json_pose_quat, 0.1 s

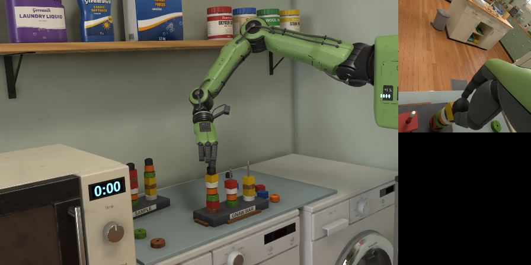R 463 -373 182, 0 0 -100, 44 90 0, 16, tips 15 24 124, 15 66 125, 7 44 70, -10 41 62. Base. Camera 1114 745 508, -47 -86 -17, -87 49 -5
{"arm": {"position": [0.463, -0.373, 0.182], "rotation": [0.000, 0.224, 0.975, 0.002], "gripper": 0.016, "thumb": [0.015, 0.024, 0.124], "index": [0.015, 0.066, 0.125], "middle": [0.007, 0.044, 0.070], "ring": [-0.010, 0.041, 0.062]}, "base": [0.000, 0.000, 0.000]}

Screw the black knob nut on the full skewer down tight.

{"arm": {"rotation": [0.000, 0.225, 0.974, 0.001], "gripper": 0.017, "thumb": [0.006, 0.024, 0.124], "index": [0.023, 0.066, 0.125]}}
